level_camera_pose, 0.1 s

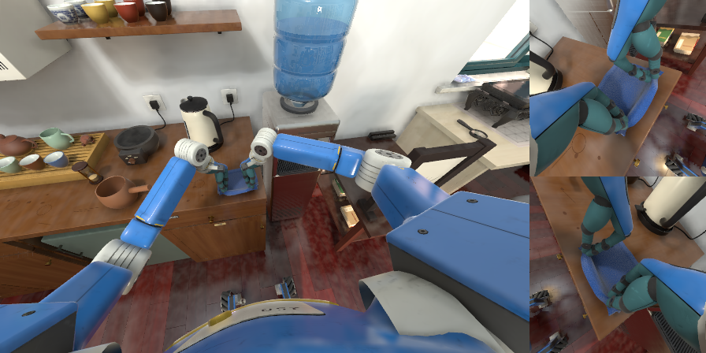R -56 578 418, 9 93 -36, -59 34 73, 0, tips 16 37 125, 21 51 126, 5 52 126. L -162 577 397, 8 92 -38, -22 -35 -91, 0, tips 15 -40 125, 21 -47 124, 4 -52 126. Base. Head -12 52. Camera 1439, 0 78 62, 100 0 0
R486645354509593464441534573000t500500500i500500500m500500500 L460644349508592462478465409000t500500500i500500500m500500500 B500500500 E500500

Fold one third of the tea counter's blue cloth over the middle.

R485644356512586450442547566000t502532485i498480490m500488494 L459644352511585448477451416000t504469485i497516492m501512494 E501500
